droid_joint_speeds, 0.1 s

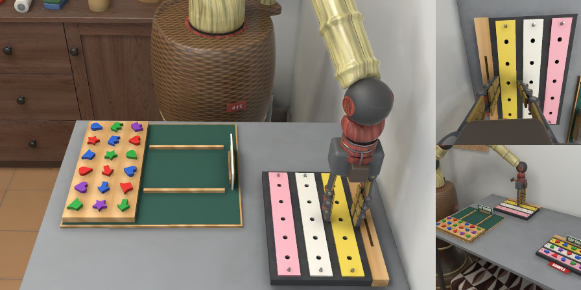R joints 0 42 21 64 0 53 21, 755 8 49, -1 0 -100, -36 -93 0, 46. Torso joints 268. Base. Camera 1393 -511 871, -72 28 -64, 35 94 1

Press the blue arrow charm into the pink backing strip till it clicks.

[0.05, -0.14, -0.01, 0.08, -0.01, 0.08, -0.13, 0.57, 0.000, 0.000, 0.000, 0.00]
